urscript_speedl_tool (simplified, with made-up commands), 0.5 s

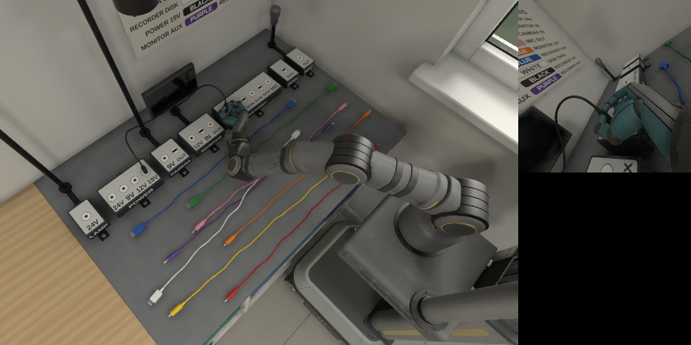R -66 786 609, -70 2 71, 71 6 70, 0, tips 14 29 90, 16 47 92, 6 38 52. Base. Camera 1655, 4 90 44, 100 -5 0

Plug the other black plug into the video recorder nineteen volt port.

speedl(in_tool([-0.010, 0.005, 0.005, 0.00, 0.00, 0.00]), a=5)
rq_move(255)
set_thumb([0.000, 0.000, 0.000])
set_index([0.000, 0.000, 0.000])
set_middle([0.000, 0.000, 0.000])
set_base([0.000, 0.000, 0.000])
